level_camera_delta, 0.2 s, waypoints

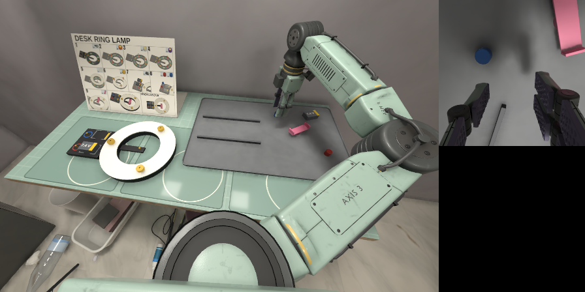R 233 422 522, -1 100 0, 16 0 -99, 48. Base. Head 3 52. Camera 509, 0 79 62, 100 0 0

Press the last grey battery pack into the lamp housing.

R610501524501494499500 B500500500 E501500
